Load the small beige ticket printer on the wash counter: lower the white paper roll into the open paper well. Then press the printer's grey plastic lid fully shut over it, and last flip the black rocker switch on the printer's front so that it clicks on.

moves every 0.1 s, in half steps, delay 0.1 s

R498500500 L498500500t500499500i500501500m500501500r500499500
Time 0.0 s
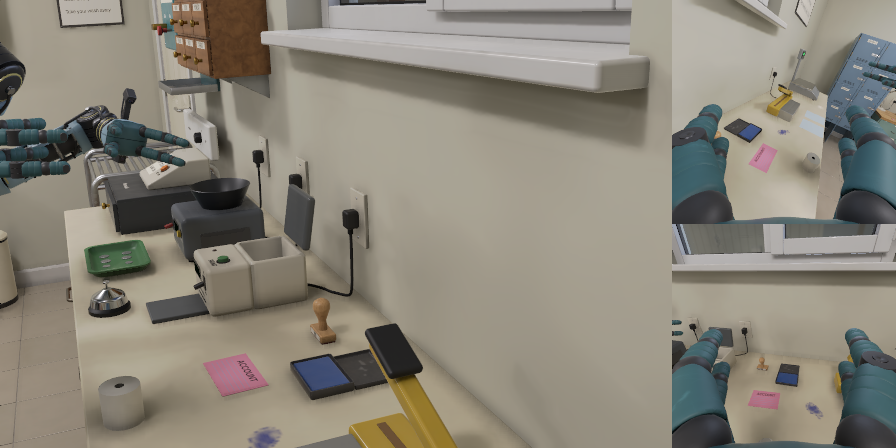C517 R407542481586507551551500414112t519434631i519566631m481566631r481434631e297567420 L411563586563507423427470438112t519566631i519434631m481434631r481566631e310580598

L506510491502500502500t500488500i500512500m500512500r500488500
L516524474507500505500
L532544454513498510500t500489500i500511500m500511500r500489500
L545560436518498513500t500489500i500511500m500511500r500489500
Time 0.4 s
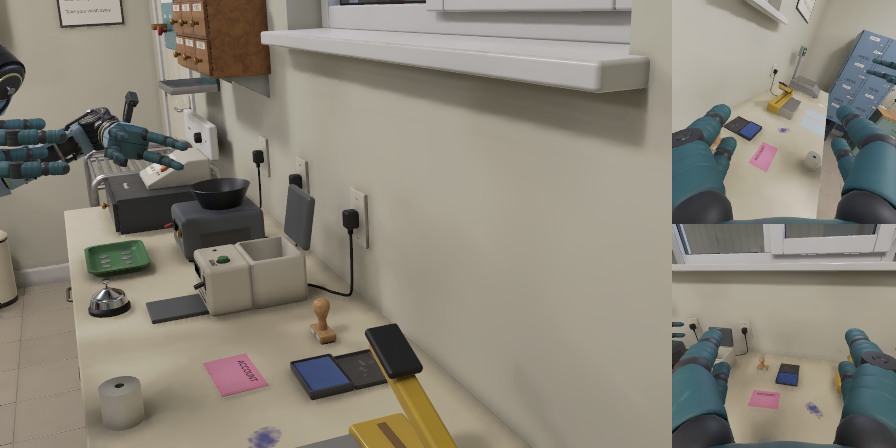C517 R407542481586507551551500414112t519434631i519566631m481566631r481434631e297567420 L413566584563510423428470437096t519555631i519444631m481444631r481556631e310580598

L551572425520498515500t500492500i500507500m500507500r500493500
R500498502 L553576419521498518500t500490501i500515501m500515501r500485501
L550578417523496518500t500496500i500504500m500504500r500496500
L548578415525496520500i500503500m500503500r500497500
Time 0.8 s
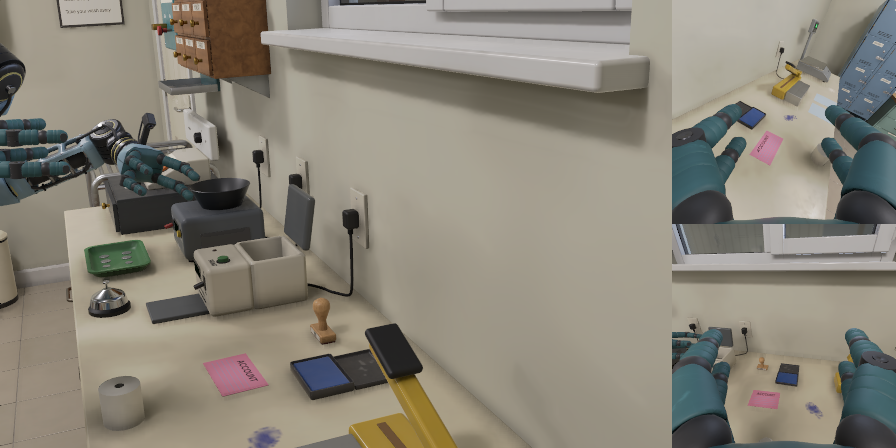C517 R407542481586507551551500414112t519434631i519566631m481566631r481434631e297567420 L422578571562524425431471433074t519545632i519455632m481455632r481545632e314582598

L543580412527496521500t500488498i500517498m500517498r500483498e548526493
L539580409529496521500t500499499i500501499m500501499r500499499e555530483
L535578408529496523500t500490499i500517498m500517498r500483498e558530469
L529578405531496523500t500507500i500492500m500492500r500508500e561530459
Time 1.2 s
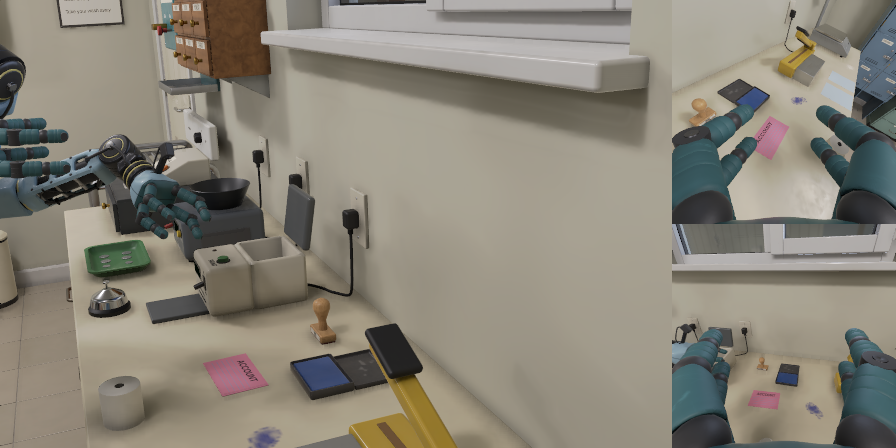C517 R407542481586507551551500414112t519434631i519566631m481566631r481434631e297568420 L430593555560543432436474428060t519539631i519463631m481463631r481537631e322586598

L520576402532496525500e561528449
L512574399534496526500e561524437
L501566403534496526500e555518432
L495552408532498525500e569512477
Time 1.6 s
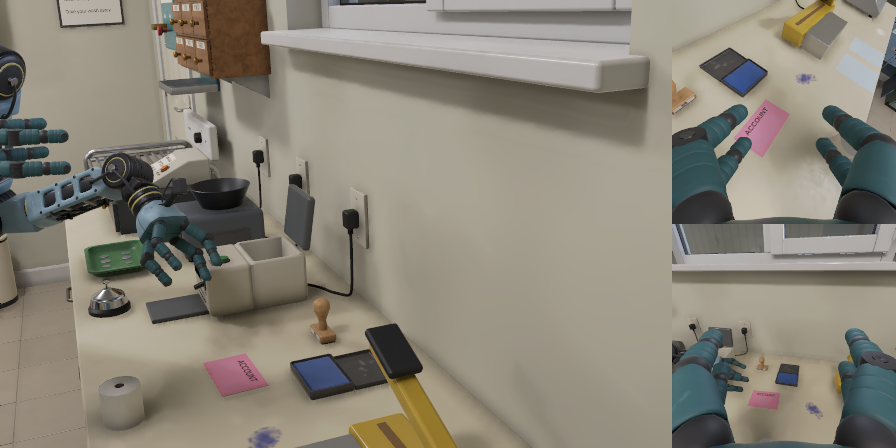C517 R407542481586507551551500414112t519434631i519566631m481566631r481434631e297568420 L434607538553563443442479422071t519544631i519457631m481457631r481543631e332591590

L486540411529498523500e628498571
L475538413530498525500e687474623
L464542421532496527500e700460591
L453540428536496530500e668460513
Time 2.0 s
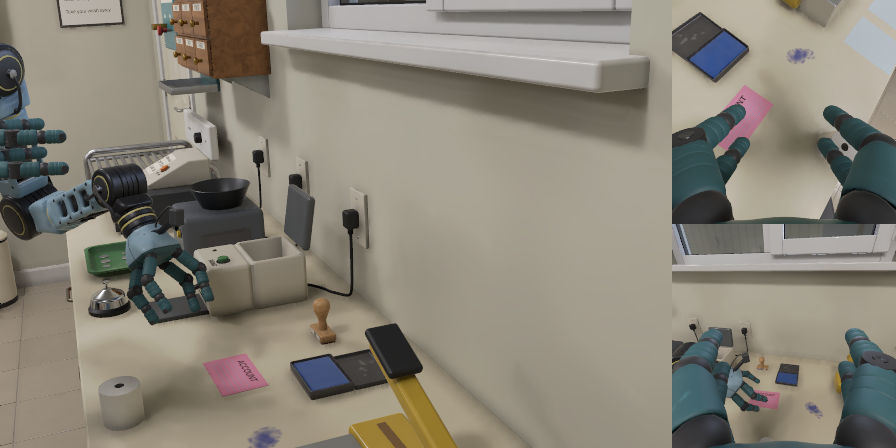C517 R406542481586507551551500414112t519434631i519566631m481566631r481434631e297567420 L431615521543579457445485418072t519544631i519456631m481456631r481544631e351592595

L443528424536496530500e620474446
L430512418536496530500e593480412
L424500417532498527500e577478401
L432494432529498523500e563474411
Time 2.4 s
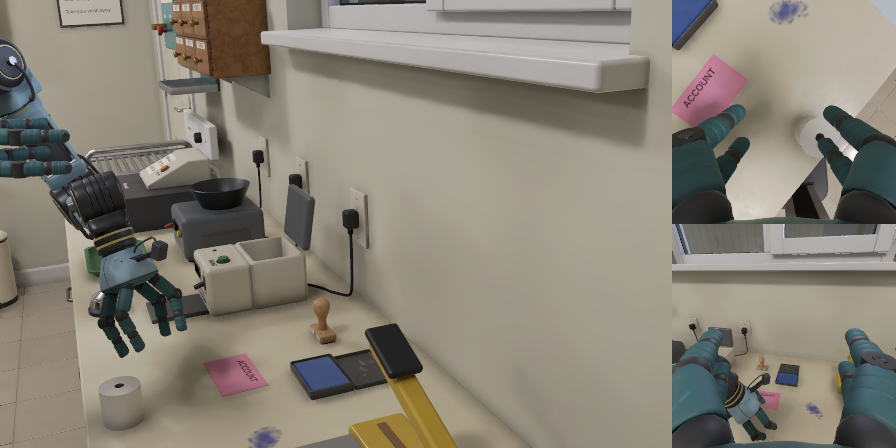C517 R407542481586507551551500414112t519434631i519566631m481566631r481434631e297568420 L421620508529593477450494413072t519544631i519456631m481456631r481544631e375587592

L445494449521498518500e546476426
L468496473512500512500e527484456
L485498490505500507500
hold
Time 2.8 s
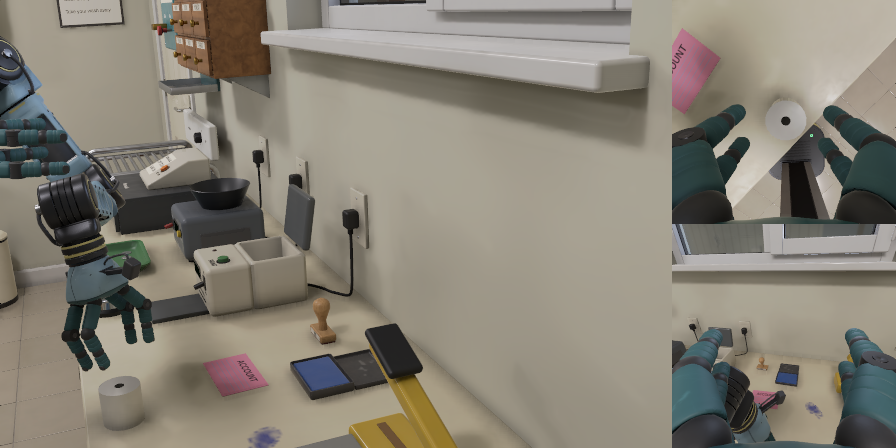C517 R407542481586507551551500414112t519434631i519566631m481566631r481434631e297568420 L413620500521597489451501413072t519544631i519456631m481456631r481544631e384583579

hold
L498498502
hold
R498500502
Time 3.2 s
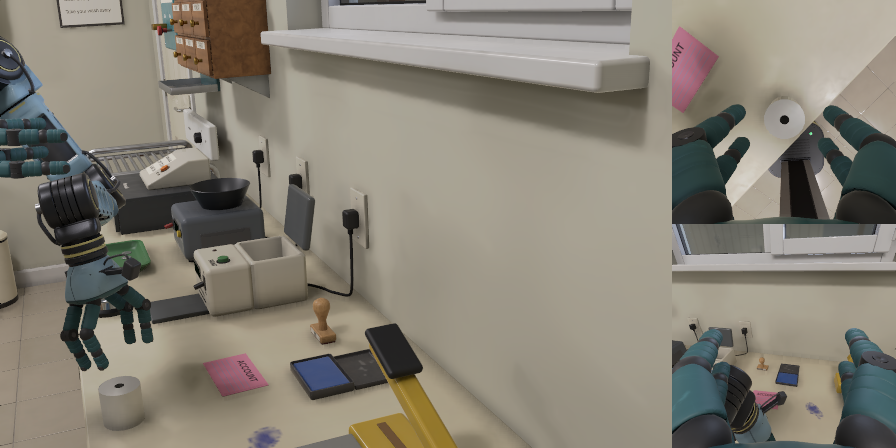C517 R407542481586507551551500414112t519434631i519566631m481566631r481434631e297568420 L413620500520597489451500413072t519544631i519456631m481456631r481544631e385583578

L497498504
hold
hold
hold
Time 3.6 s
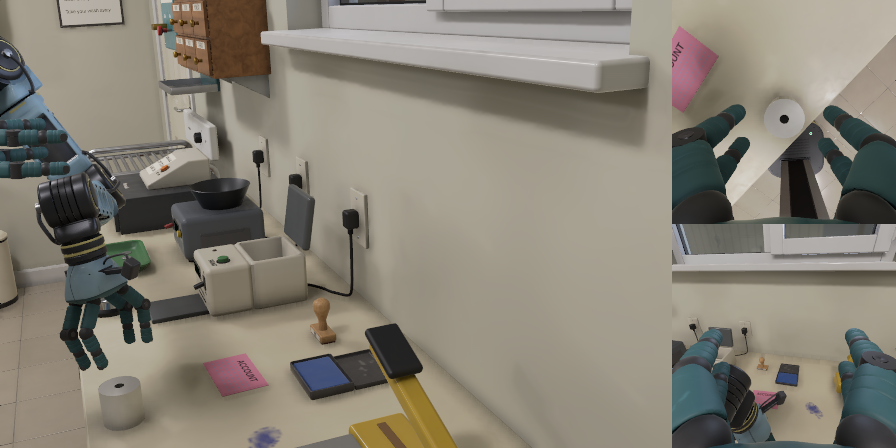C517 R407542481586507551551500414112t519434631i519566631m481566631r481434631e297567420 L413619500520597489451500413072t519544631i519456631m481456631r481544631e385583578

L498502502t500498500i500501500m500501500r500499500
L495522503t500494500i500505500m500505500r500496500e509494508
L493546503e518488517
L491564505t500495500r500495500e525482520
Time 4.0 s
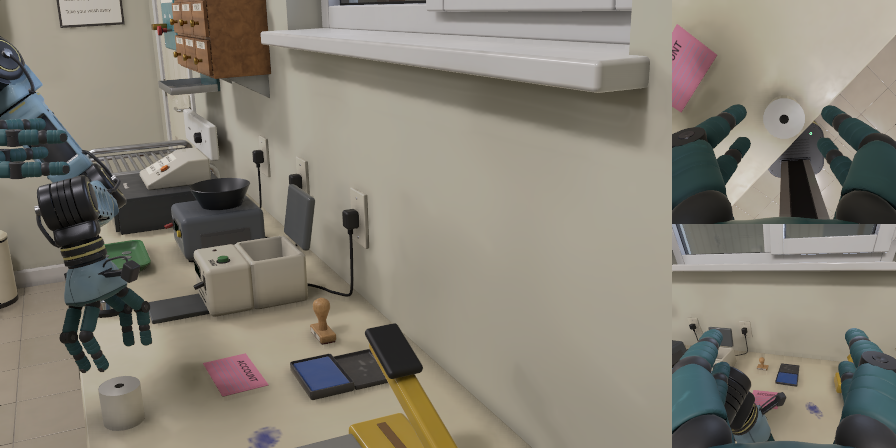C517 R407542481586507551551500414112t519434631i519566631m481566631r481434631e297567420 L412622500520597489451500413067t519541631i519458631m481458631r481542631e385582579

L493570505r500497500e528480517
L493564505t500493500i500511499m500511499r500489499e525482510
L497554504t500497500i500504500m500504500r500496500e519484505
L498534502t500501500i500501500m500501500r500500499e512490502
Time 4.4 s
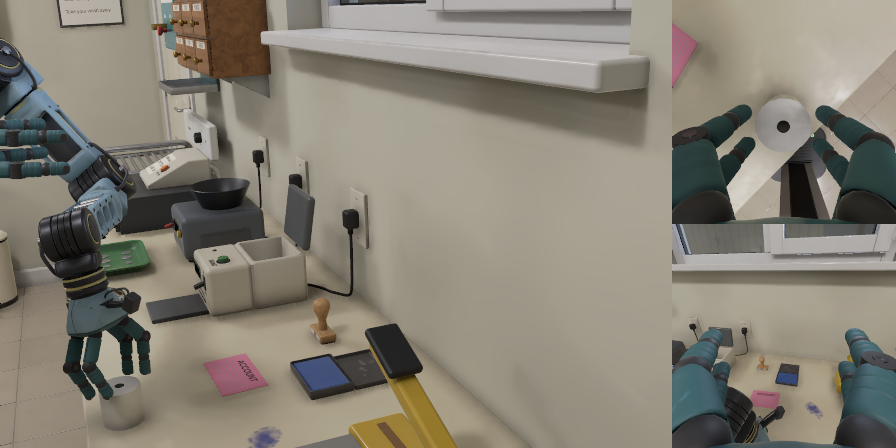C517 R407542481586507551551500414112t519434631i519566631m481566631r481434631e297567420 L411633500520597490451501413055t519535631i519464631m481464631r481536631e389579582

L500516502i500496500m500496500r500504500
Lr500503500
Lt500493500i500506500m500506500r500494500
Lt500488500i500512500m500512500r500488500
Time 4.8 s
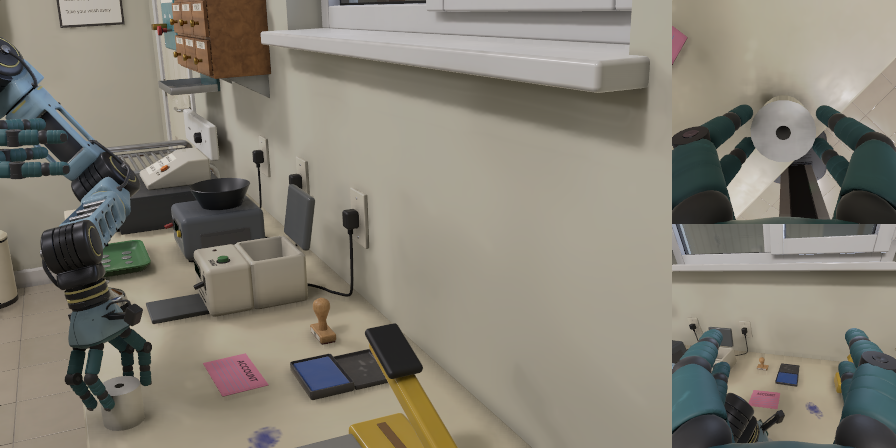C517 R407542481586507551551500414112t519434631i519566631m481566631r481434631e297567420 L411637500520597489451500413059t519538631i519463631m481463631r481537631e391578582

Lt500488500r500488500
Lt500499500i500501500m500501500r500499500
Lt500495499i500508498m500508498r500494499
Lt500489497i500518495m500518495r500485496
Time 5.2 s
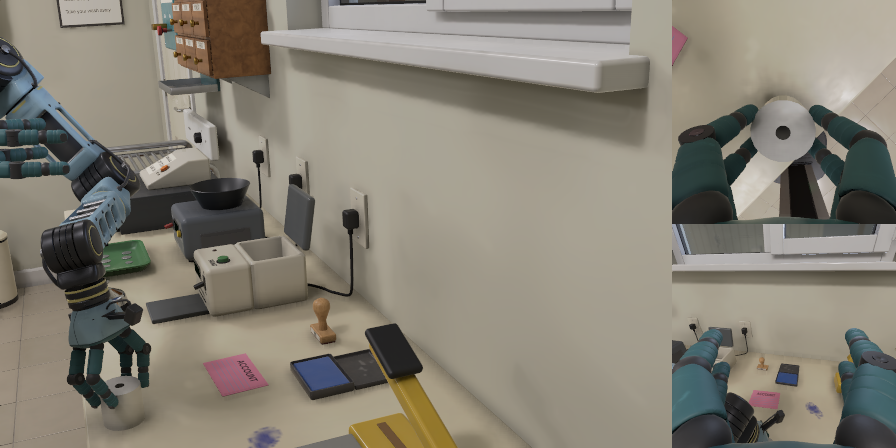C517 R407542481586507551551500414112t519434631i519566631m481566631r481434631e297567420 L411636500520597489451500413047t519531631i519468632m481468632r481531631e391578582

Lt500485496i500523493m500524493r500478494
Li500522494m500522494
hold
hold
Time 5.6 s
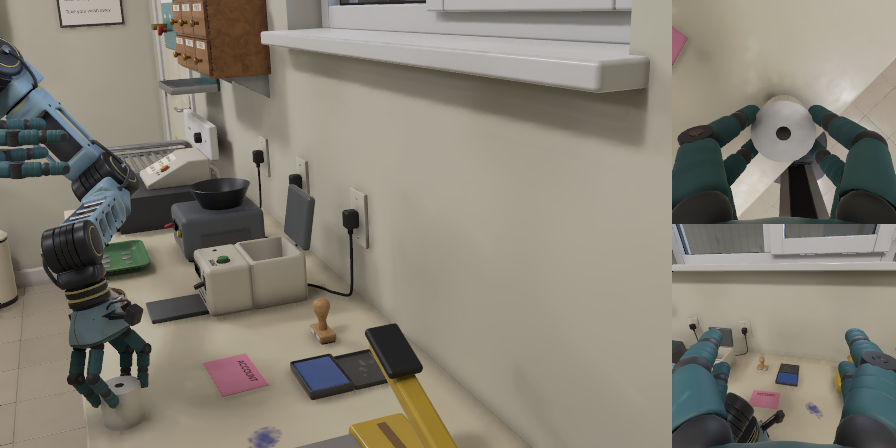C517 R407542481586507551551500414112t519434631i519566631m481566631r481434631e297567420 L411637500520597489451500413043t519530631i519470631m481470631r481529631e391578582

L499472506500498500500
L504444515500496500500
L512414536500488500500
L521402560500482500500
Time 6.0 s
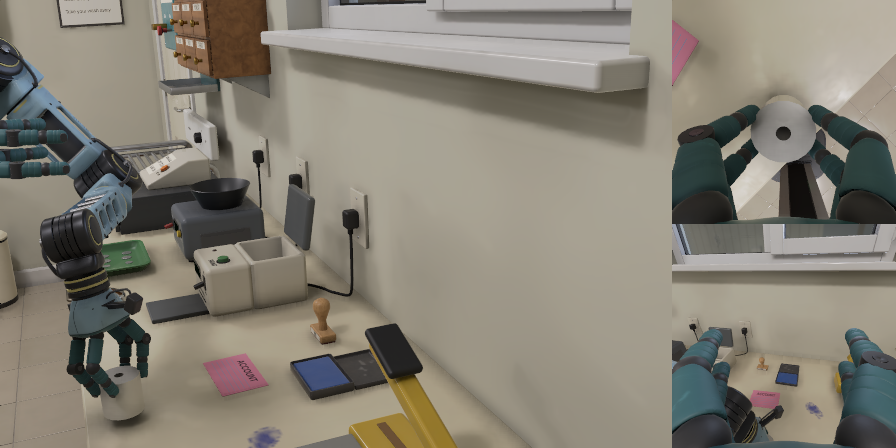C517 R407542481586507551551500414112t519434631i519566631m481566631r481434631e297567420 L412631501520597489452500412043t519530630i519470631m481470631r481529631e391577583

L530400580500476500500e533460562
L534406591500474500500e531454572
L540420604502474500500
L543436612502474500500
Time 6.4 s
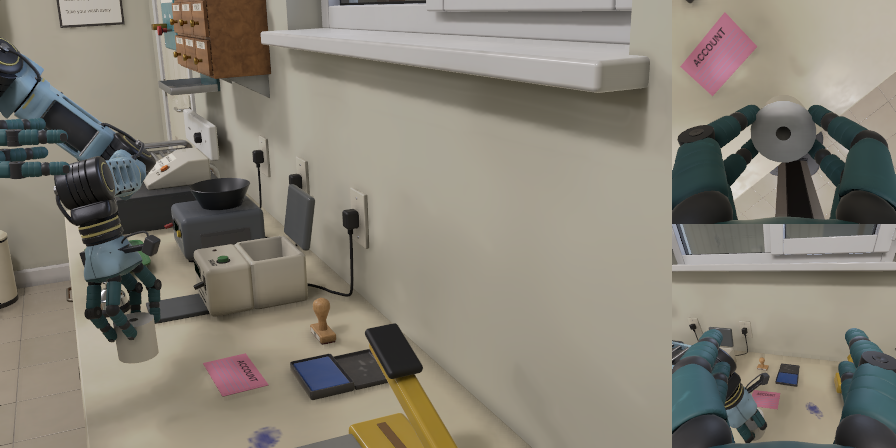C517 R407542481586507551551500414112t519434631i519566631m481566631r481434631e297567420 L417614514521597491465499406043t519530630i519470631m481470631r481529631e396572593

L545454621502474500500
L547470625502476500500
L548478629502476500500
L548482629500478500500
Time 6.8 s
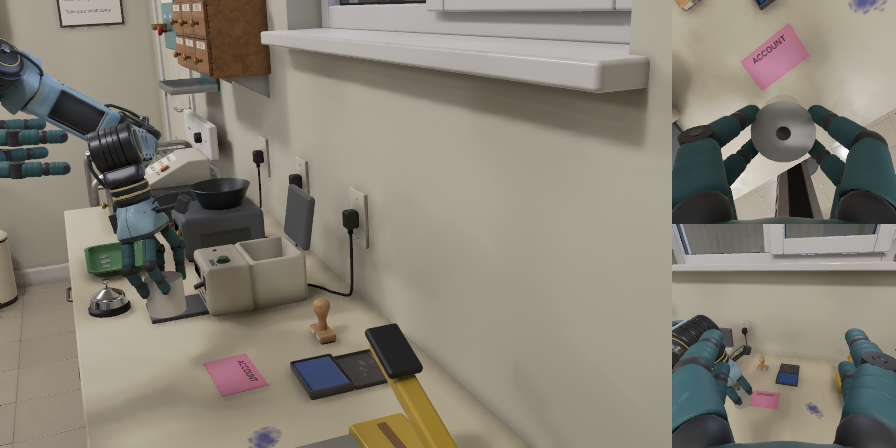C517 R407542481586507551551500414112t519434631i519566631m481566631r481434631e297567420 L425607535522597495479500402043t519530630i519470631m481470631r481529631e396564610

L550482628500478500500
L548482627500478500500e464432583
L548482627502476500500
L548482627502476500500
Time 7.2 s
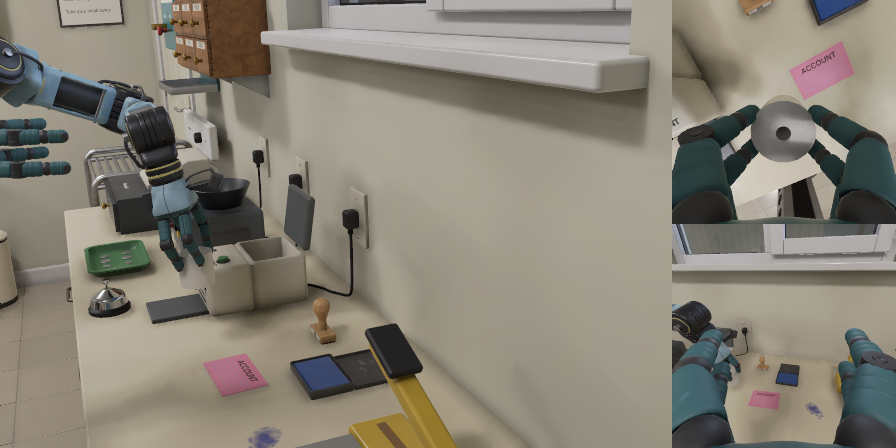C517 R407542481586507551551500414112t519434631i519566631m481566631r481434631e297567420 L434604560522597498494499400043t519530630i519470631m481470631r481529631e389548630

L549482625502476500500
L549484625502476498500
L549488625502476498500
L549490625502476498500
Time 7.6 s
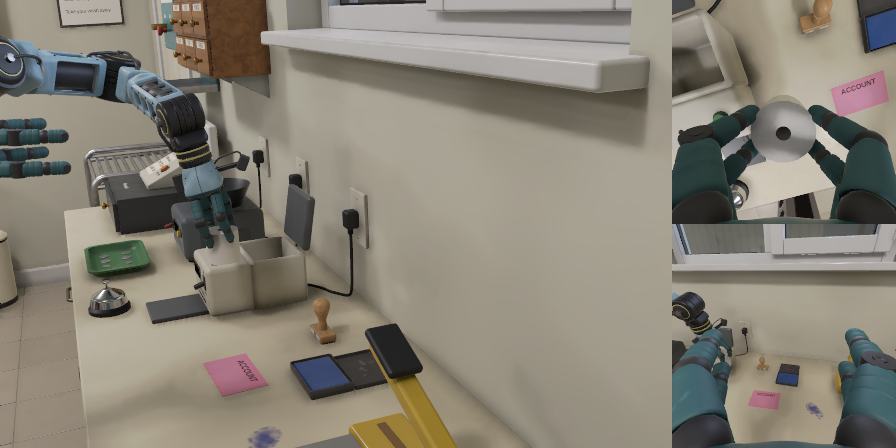C517 R407542481586507551551500414112t519434631i519566631m481566631r481434631e297567420 L442602580522597501507500400043t519530630i519470631m481470631r481529631e385536638

L547494625502474500500
L546498627502472500500
L547504625500472498500
L544512618500474498500
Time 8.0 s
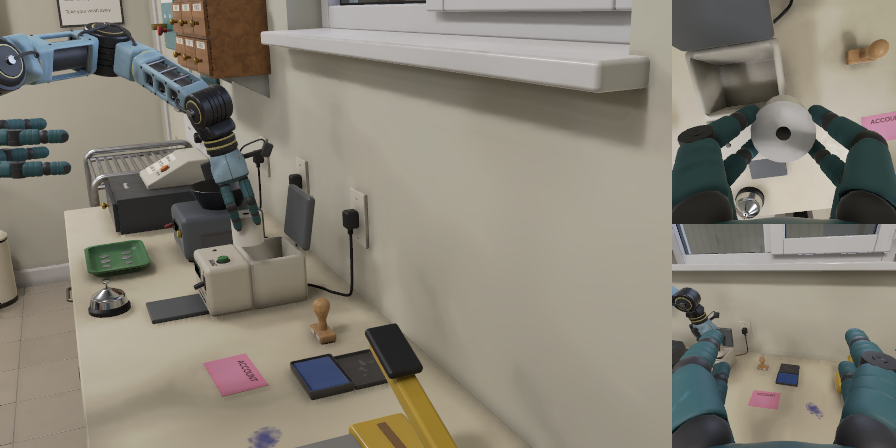C517 R407542481586507551551500414112t519434631i519566631m481566631r481434631e297567420 L451601602521598505523500403043t519530630i519470631m481470631r481529631e381522641

L537522597500480498500
L525530573502486500500
L512526540
hold
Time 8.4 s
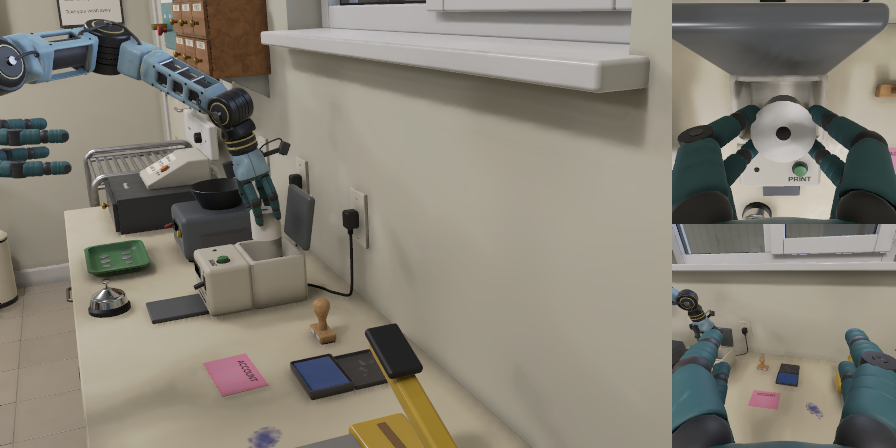C517 R407542481586507551551500414112t519434631i519566631m481566631r481434631e297567420 L457606619521598507534500406043t519530630i519470631m481470631r481529631e380521641

L498502502
hold
hold
hold
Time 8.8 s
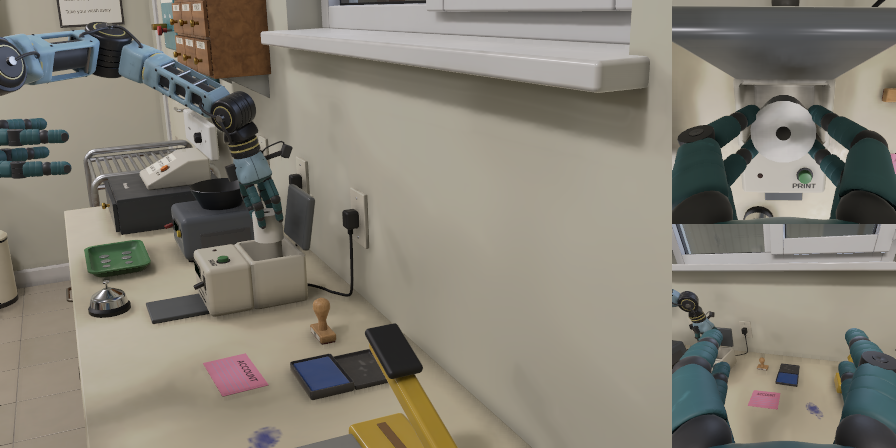C517 R407542481586507551551500414112t519434631i519566631m481566631r481434631e297567420 L458607620521597508534500406043t519530630i519470631m481470631r481529631e381522641

hold
L496498497
L497496495
hold
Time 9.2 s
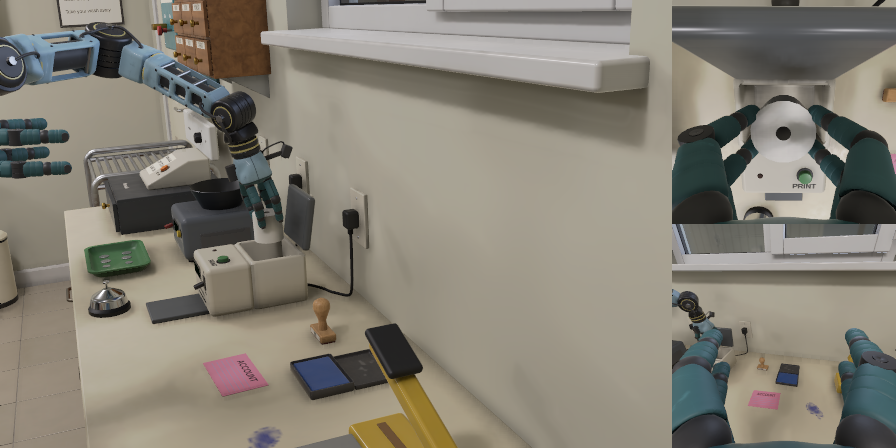C517 R407542481586507551551500414112t519434631i519566631m481566631r481434631e297567420 L458607620521597508534500406043t519530630i519470631m481470631r481529631e381522641

L496496497
hold
hold
L496516499
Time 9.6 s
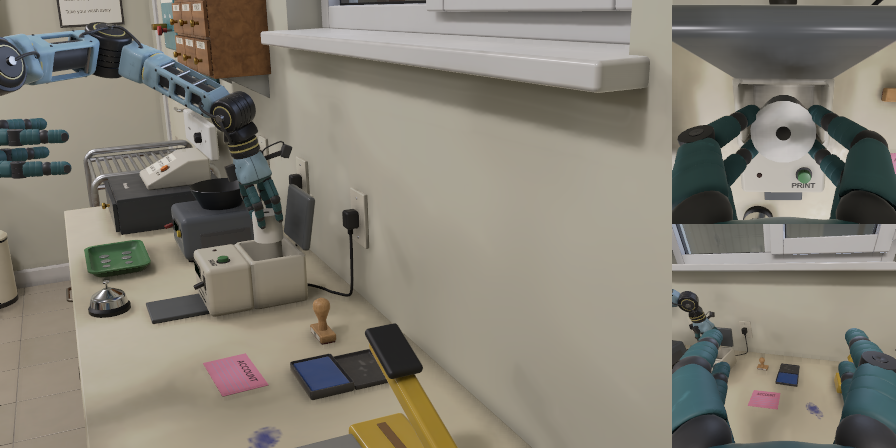C517 R407542481586507551551500414112t519434631i519566631m481566631r481434631e297567420 L458607619521597508534500406043t519530630i519470631m481470631r481529631e381522641

L494538499
L494562499
L496574499
L496580497
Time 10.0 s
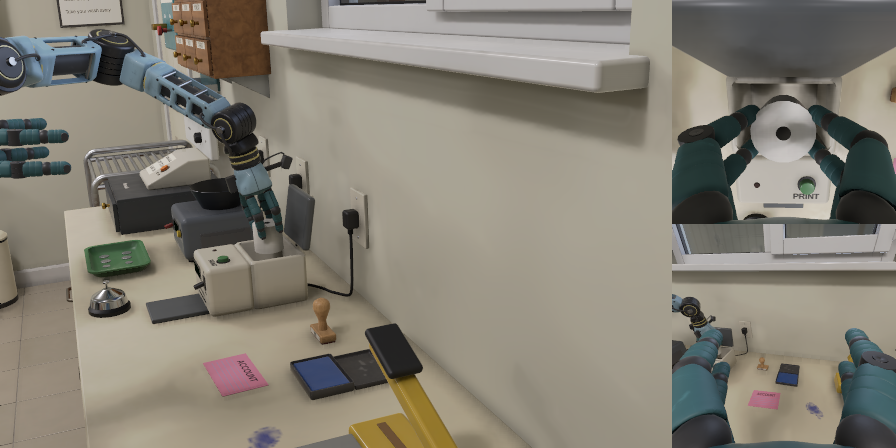C517 R407542481586507551551500414112t519434631i519566631m481566631r481434631e297567420 L457614619521598508534500406043t519530630i519470631m481470631r481529631e381526641

L496576497
L496564497
L496546499i501521494m501521494r501480494
L496534499i501521494m501521494r501480494
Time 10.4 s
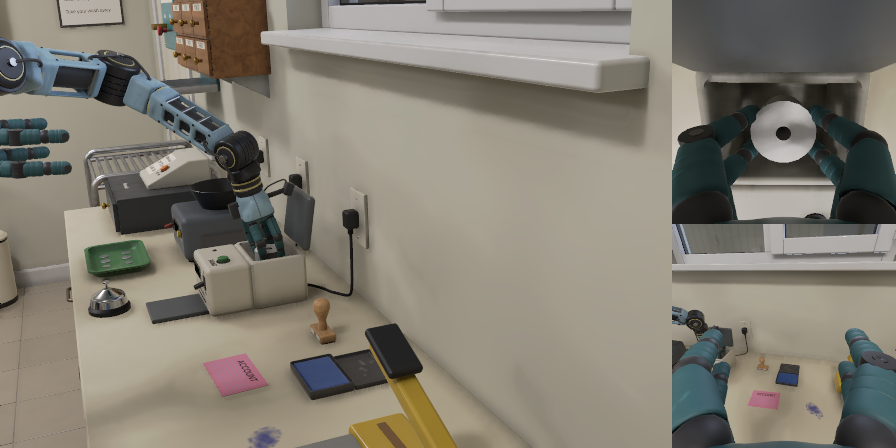C517 R407542481586507551551500414112t519434631i519566631m481566631r481434631e297567420 L458627619521598508534500406043t519530630i519470631m481470631r481529631e383536639

L496524499t499490498i501516496m501516496r501485496
L496516499t500497499i500506499m500506499r500495499
Lt500501500i500499500m500499500r500501500
Lt500503500i500497500m500497500r500503500
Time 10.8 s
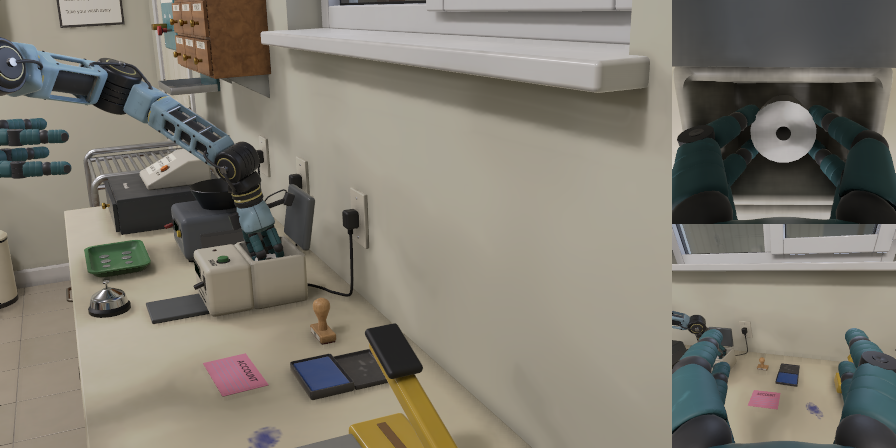C517 R407542481586507551551500414112t519434631i519566631m481566631r481434631e297567420 L457632619521598508534500406045t519531630i519470631m481470631r481530631e383540638

Lt500503500i500496500m500496500r500504500
Lt500503500
hold
Lr500502500
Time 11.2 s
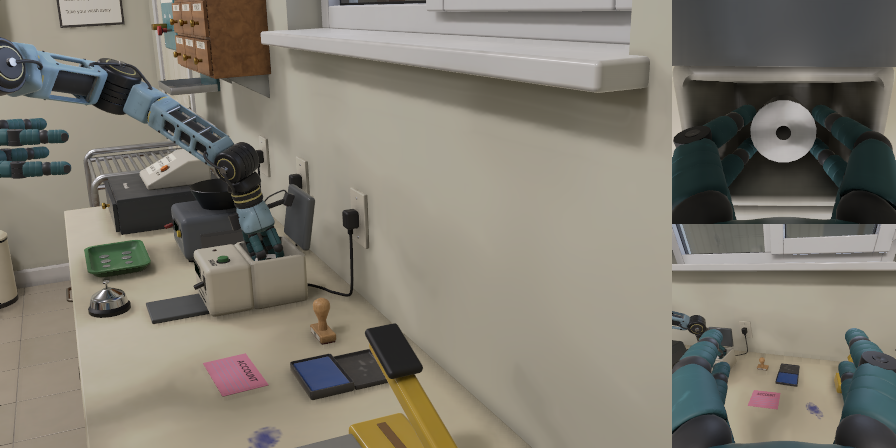C517 R407542481586507551551500414112t519434631i519566631m481566631r481434631e297567420 L457632619521597508534500406052t519534630i519466631m481466631r481533631e383540638

hold
hold
L496472497
L496446497t499495500i500505500m500505500r500495500
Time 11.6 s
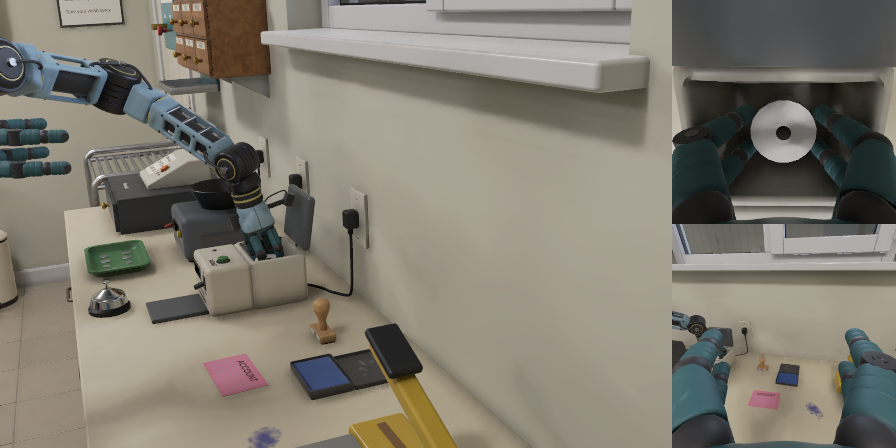C517 R407542481586507551551500414112t519434631i519566631m481566631r481434631e297567420 L457632619521597508534500406053t519535630i519466631m481466631r481534631e383540638

L498414500501500496500
L500398500501500492500
L508382503504500486500t500499500i500501500m500501500r500499500
L515374505505500483500t500495500i500507499m500507499r500493499
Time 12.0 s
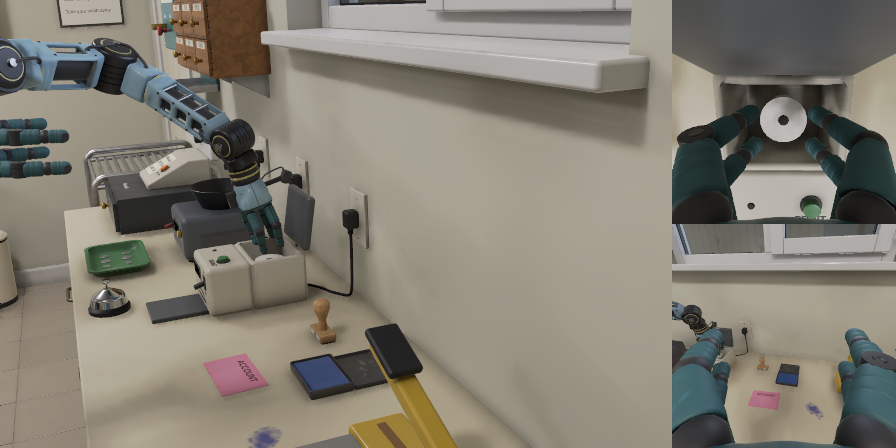C517 R407542481586507551551500414112t519434631i519566631m481566631r481434631e297567420 L458617619524597509534500406044t518530631i519470631m481470631r481530631e382530640

L521370507507500481500t500498500i500502500m500502500r500498500
L525372510507500481500t500495500i500509499m500509499r500492499
L538384514507500479500t500500501i500499501m500499501r500501501
L555402521507500479500
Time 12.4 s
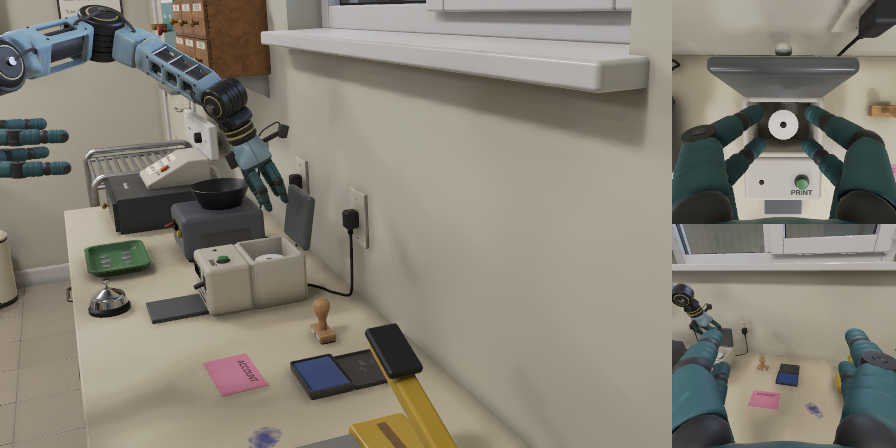C517 R407542481586507551551500414112t519434631i519566631m481566631r481434631e297567420 L462595621535593513534500406036t518526631i519475630m481475630r481525630e379514641

L577434527507500481500
L590466531507500483500t500501500
L592498533505500485500
L584518534504498486500
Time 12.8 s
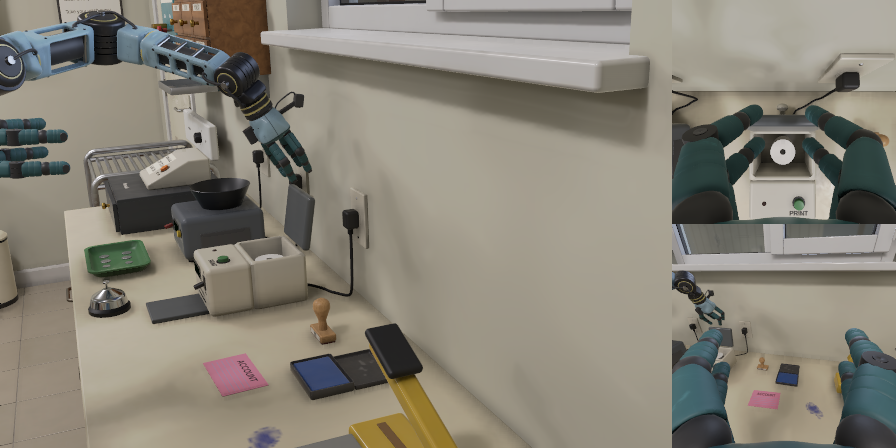C517 R407542481586507551551500414112t519434631i519566631m481566631r481434631e297567420 L476584626545588516534500406039t518528631i519472631m481472631r481528631e380516641

L557536523504498488500
L530548513
L510552504
L498550498
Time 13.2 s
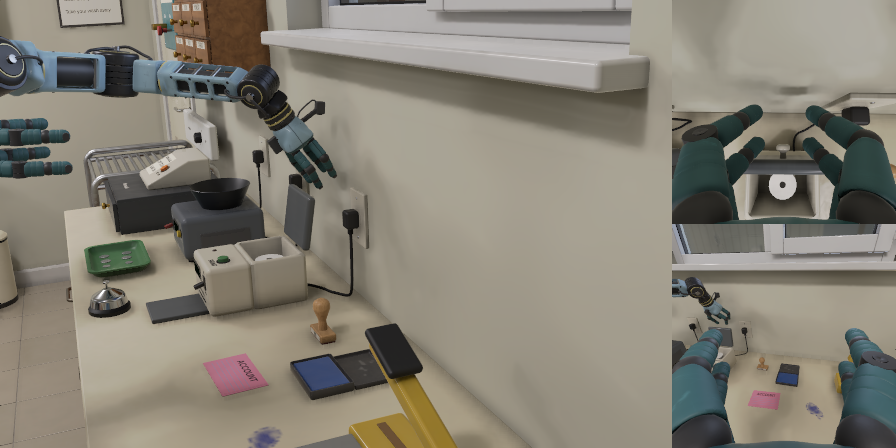C517 R407542481586507551551500414112t519434631i519566631m481566631r481434631e297567420 L486590630549585518535500406040t518528631i519472631m481472631r481528631e384534638

L481534493
L461516488
L444498481501502496500
L431490475501502496500
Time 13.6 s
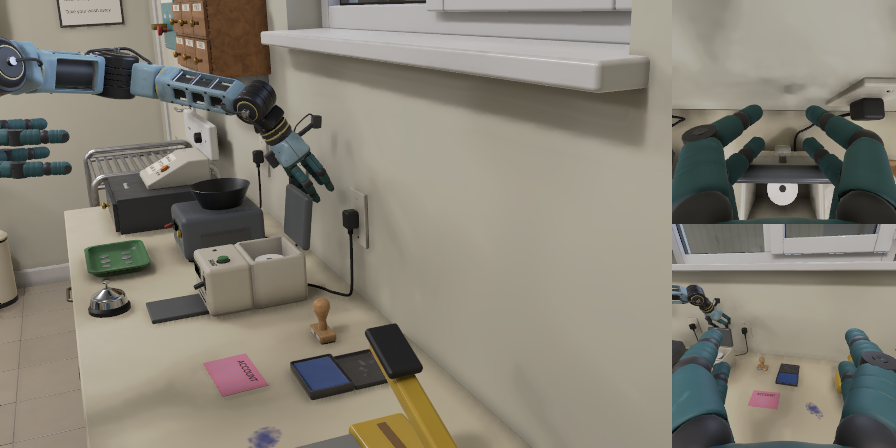C517 R407542481586507551551500414112t519434631i519566631m481566631r481434631e297567420 L483596629550585519535500406040t518528631i519472631m481472631r481528631e384534639

L420494471503500494500e478386509
L410506467503500494500
L406522467503500492500
L408538469502500490500
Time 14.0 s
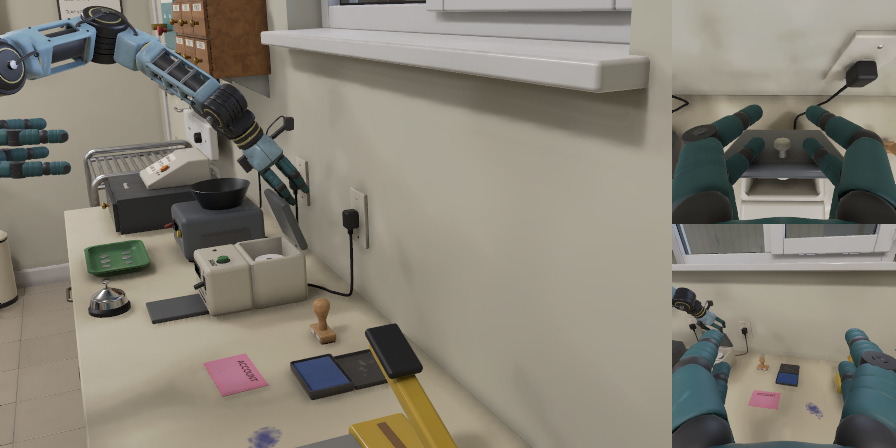C517 R407542481586507551551500414112t519434631i519566631m481566631r481434631e297567420 L470596624554582520534501406040t518528631i519472631m481472631r481528631e380515641

L415554472504500490500
L427564476504500488500
L445566479
L460562485501500494500
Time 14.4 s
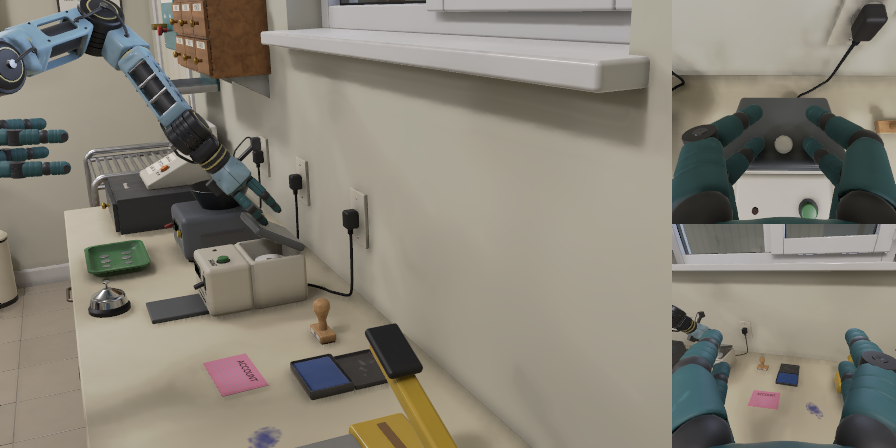C517 R407542481586507551551500414112t519434631i519566631m481566631r481434631e297567420 L456605619559578522534501406040t518528631i519472631m481472631r481528631e378510641

L475552490
L483540495500500498500
L490524496
hold
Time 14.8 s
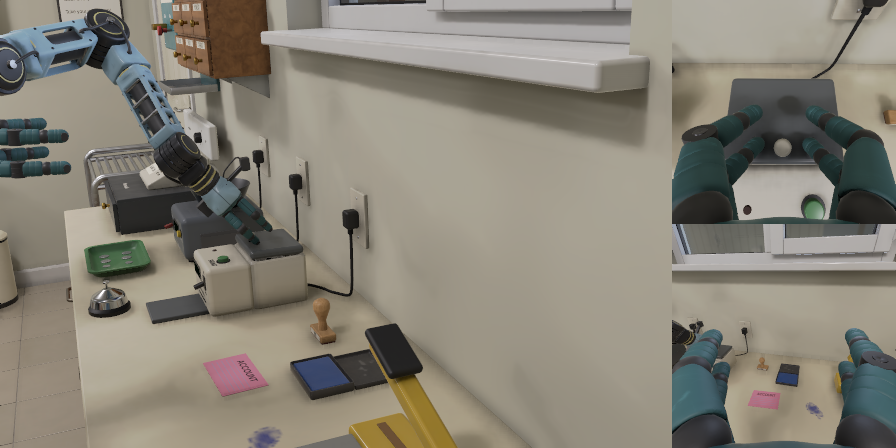C517 R407542481586507551551500414112t519434631i519566631m481566631r481434631e297567420 L452614617561576522534500406040t518528631i519472631m481472631r481528631e379517642

hold
Lm500501500
hold
L494508501
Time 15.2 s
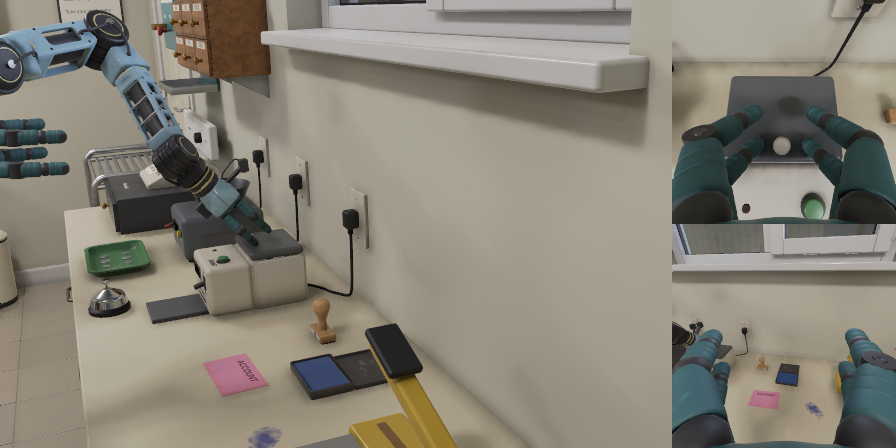C517 R406542481586507551551500414112t519434631i519566631m481566631r481434631e297567420 L452614617561576522534500406040t518528631i519472631m481471631r481527631e379518642

L482490497497500508500m500502500
L467470489494498513500t500495500i500506500m500505500r500496500
L442462470491492519500m500505500
L417468450488486524500t500495500m500505500r500495500
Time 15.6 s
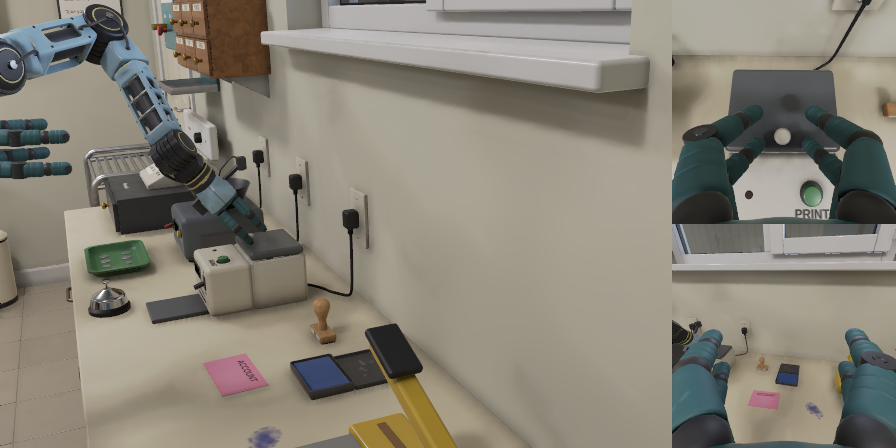C517 R407542481586507551551500414112t519434631i519566631m481566631r481434631e297568420 L449611616557579521535500406036t518526631i519474631m481474631r481526631e378515641

L399486433487482528500t500494500i500506500m500505500r500495500
L393500424485478530500t500494500i500506500m500505500r500495500
L393508422485476530500t500494500i500506500m500505500r500495500
L393516424485476530500t500494500i500506500m500505500r500495500
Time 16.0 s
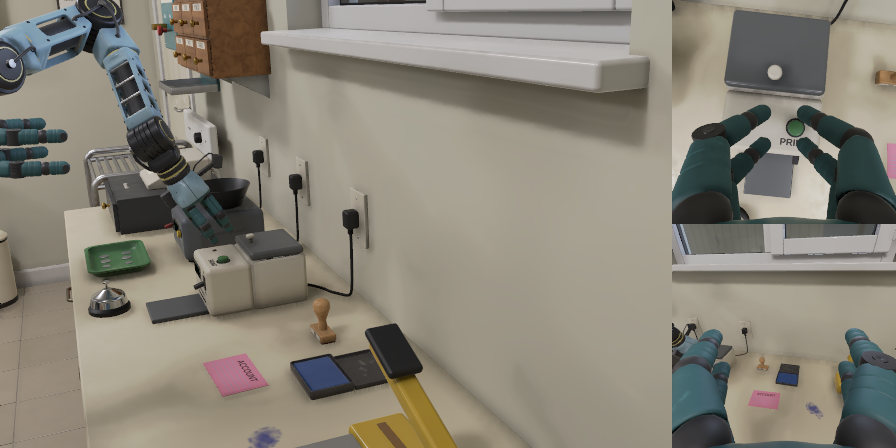C517 R407542481586507551551500414112t519434631i519566631m481566631r481434631e297568420 L432610605542589520545498411022t518519631i519481631m481479631r481521631e377509641

L404532432488478526500t500494500i500506500m500505500r500495500
L416554440491482521500t500494500i500506500m500505500r500495500
L442580456t500494500i500506500m500505500r500495500
L466596470499494504500t500494500i500506500m500505500r500495500
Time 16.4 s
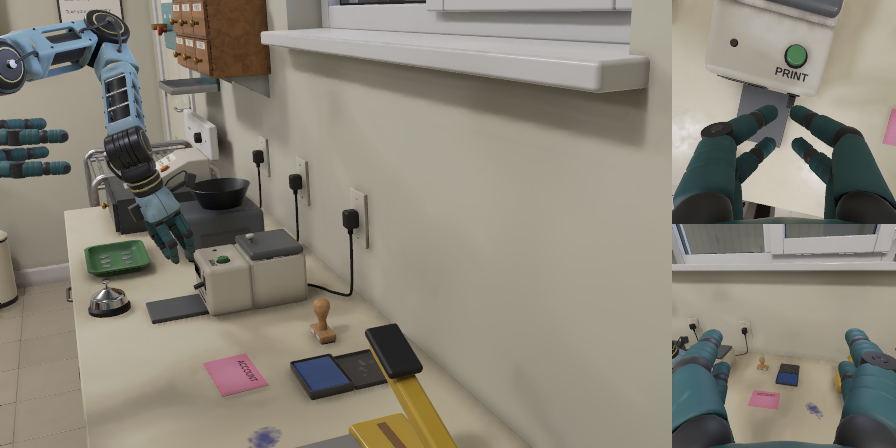C517 R407542481586507551551500414112t519434631i519566631m481566631r481434631e297567420 L416616593526595517556500417008t518512631i519487631m481485631r481515631e379517641

L484600485503498496500t500494500i500506500m500505500r500495500
L493592491505498493500t500495500i500506500m500505500r500495500
L499574496506500491500m500505500r500495500
L502556500505500493500m500505500r500495500
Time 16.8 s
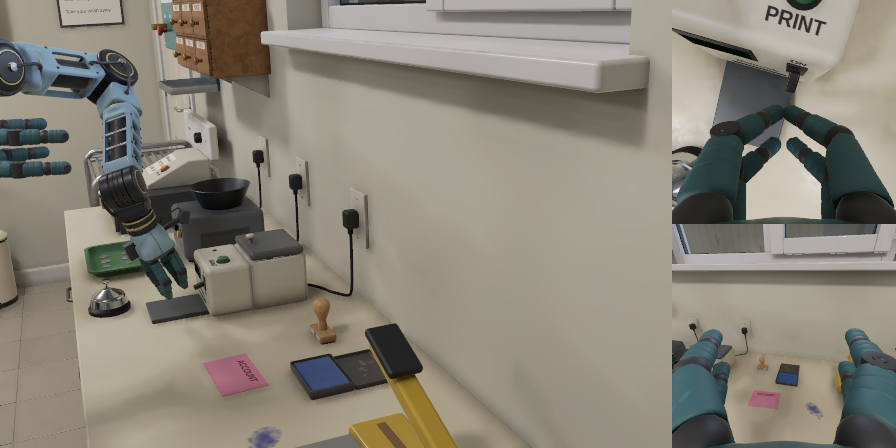C517 R407542481586507551551500414112t519434631i519566631m481566631r481434631e297567420 L414633590527594519558500418000t518506632i519493632m481490631r481510631e380537640

L514536504503500492500m500505500r500495500
L523520508t500495498i500507497m500503499r500497499
L529508511i500508497m500504498r500496498
L531500511i500507497m500503498r500497498
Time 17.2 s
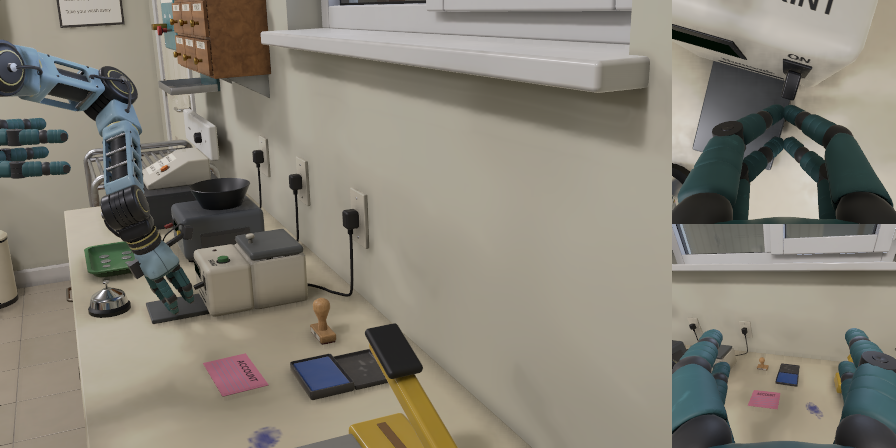C517 R407542481586507551551500414112t519434631i519566631m481566631r481434631e297567420 L416640591530593521558500418000t518506632i519493632m481493631r481507631e380545638

L523490510i500507497m500503498r500497498
L512482504i500507497m500504498r500496498
L502476502
L498474500t500495497i500508496
